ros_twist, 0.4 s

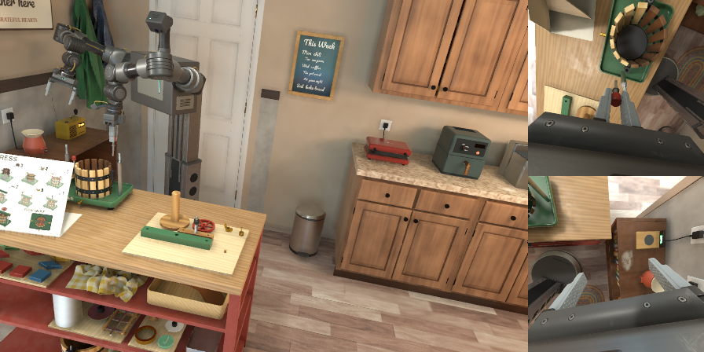R 446 -340 387, 33 -7 -94, 61 -75 27, 110. L 471 198 326, 6 0 -100, -82 -57 -5, 16. Base. Camera 1378 1687 908, -75 -54 -38, -62 78 13

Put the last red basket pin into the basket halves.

right_twist: {linear: {x: 0.000, y: 0.000, z: 0.000}, angular: {x: 0.00, y: 0.00, z: 0.00}}
right_gripper: {position: 0.110}
left_twist: {linear: {x: -0.013, y: -0.056, z: -0.129}, angular: {x: 0.01, y: 0.09, z: -0.06}}
left_gripper: {position: 0.000}
cmd_vel: {linear: {x: 0.000, y: 0.000}, angular: {z: 0.000}}
